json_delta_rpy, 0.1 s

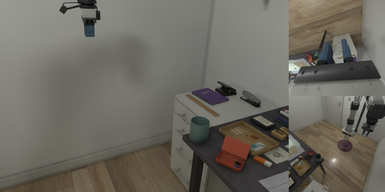R 739 471 1193, -4 4 -100, 9 100 3, 26. Camera 558 -539 1376, 36 82 -44, 92 -40 0

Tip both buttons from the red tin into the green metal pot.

{"arm": {"position": {"x": 12.4, "y": -19.0, "z": -6.8}, "rotation": {"roll": 0.1, "pitch": 0.2, "yaw": -1.0}}}
